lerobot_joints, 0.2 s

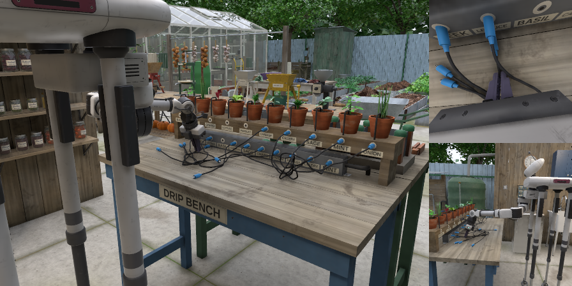R joints -79 90 96 97 -80 -66 -26, 771 275 15, 35 4 -94, 9 -100 0, 4. Torso joints 608. Base. Camera -272 -782 438, 71 65 -26, 67 -74 -1
{"j1.pos": -79.0, "j2.pos": 89.9, "j3.pos": 96.2, "j4.pos": 97.5, "j5.pos": -80.0, "j6.pos": -65.5, "j7.pos": -26.3, "grip.pos": 4, "t1.pos": 607.9, "forward.pos": 0.0, "left.pos": 0.0, "turn_left.pos": 0.0}

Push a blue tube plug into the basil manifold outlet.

{"j1.pos": -82.4, "j2.pos": 89.8, "j3.pos": 95.9, "j4.pos": 101.1, "j5.pos": -79.9, "j6.pos": -65.6, "j7.pos": -25.1, "grip.pos": 5, "t1.pos": 607.9, "forward.pos": 0.0, "left.pos": 0.0, "turn_left.pos": 0.0}
